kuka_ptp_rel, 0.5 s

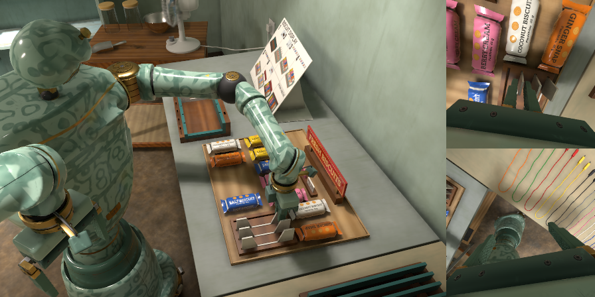R joints 141 57 -98 122 -102 125 -158, 370 -244 314, 0 0 -100, 0 -100 0, 110. L joints 99 28 -100 71 121 -94 110, 601 193 58, 0 0 -100, 63 -78 0, 14. Torso joints 275. Base. Camera 753 -400 838, -36 66 -66, 89 46 -3

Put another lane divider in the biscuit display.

L: PTP_REL {A1 -0.10, A2 0.31, A3 0.11, A4 0.49, A5 -0.53, A6 0.55, A7 -0.03}
L: GRIP(0.0)
